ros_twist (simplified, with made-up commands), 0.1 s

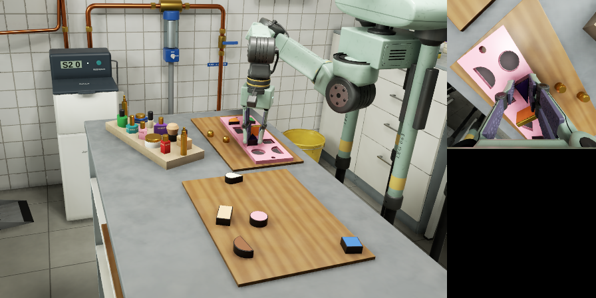R 531 5 46, 0 0 -100, 81 -58 0, 25. Base. Camera 1038 1103 545, -32 -85 -41, -94 33 5

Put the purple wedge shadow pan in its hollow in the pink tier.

twist: {linear: {x: 0.003, y: 0.002, z: -0.016}, angular: {x: 0.00, y: 0.00, z: 0.00}}
gripper: {position: 0.016}
cmd_vel: {linear: {x: 0.000, y: 0.000}, angular: {z: 0.00}}
